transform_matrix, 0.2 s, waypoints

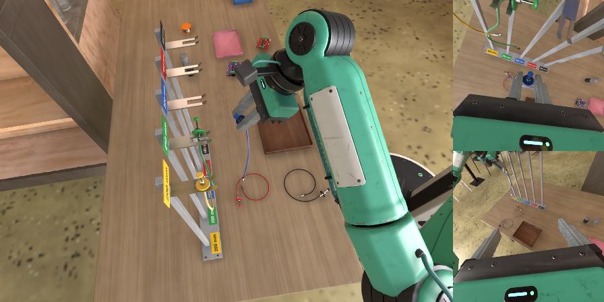R 573 -74 518, 21 83 -52, 97 -25 -1, 110. L 575 460 401, 48 25 -84, 68 -71 17, 21. Camera 416 732 829, 30 -39 -87, -87 -49 -8
right matrix: 0.136 0.969 0.205 0.573 0.506 -0.246 0.826 -0.074 0.852 -0.009 -0.524 0.518; gripper: 0.110
left matrix: 0.553 0.683 0.478 0.575 0.657 -0.710 0.254 0.460 0.513 0.174 -0.841 0.401; gripper: 0.021

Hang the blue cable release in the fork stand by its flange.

right matrix: 0.135 0.969 0.206 0.572 0.505 -0.246 0.827 -0.074 0.852 -0.008 -0.523 0.518
left matrix: 0.617 0.628 0.475 0.592 0.544 -0.776 0.319 0.458 0.569 0.062 -0.820 0.435; gripper: 0.020
